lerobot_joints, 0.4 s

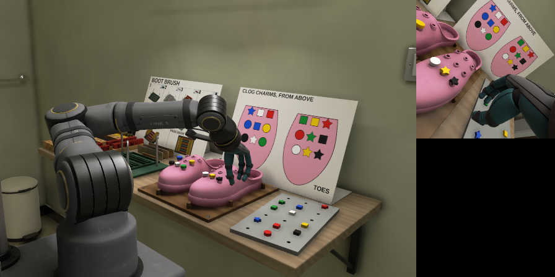R joints -79 82 -104 130 108 72 -57, 471 34 94, 5 0 -100, 100 1 5, 25, tips 13 20 105, 20 58 105, 5 58 105. Torso joints 531. Base. Camera -238 -530 420, 71 67 -24, 69 -72 3
{"j1.pos": -78.7, "j2.pos": 81.6, "j3.pos": -103.8, "j4.pos": 129.7, "j5.pos": 107.5, "j6.pos": 71.7, "j7.pos": -57.1, "grip.pos": 31, "thumb_x.pos": 12.8, "thumb_y.pos": 20.2, "thumb_z.pos": 104.6, "index_x.pos": 20.2, "index_y.pos": 57.5, "index_z.pos": 105.4, "middle_x.pos": 4.9, "middle_y.pos": 58.3, "middle_z.pos": 105.2, "t1.pos": 531.0, "forward.pos": 0.0, "left.pos": 0.0, "turn_left.pos": 0.0}

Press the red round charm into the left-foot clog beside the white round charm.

{"j1.pos": -60.7, "j2.pos": 78.3, "j3.pos": -96.9, "j4.pos": 133.6, "j5.pos": 113.4, "j6.pos": 77.8, "j7.pos": -78.5, "grip.pos": 32, "thumb_x.pos": 12.2, "thumb_y.pos": 20.0, "thumb_z.pos": 104.4, "index_x.pos": 20.2, "index_y.pos": 57.6, "index_z.pos": 105.4, "middle_x.pos": 4.9, "middle_y.pos": 58.3, "middle_z.pos": 105.2, "t1.pos": 530.7, "forward.pos": 0.0, "left.pos": 0.0, "turn_left.pos": 0.0}
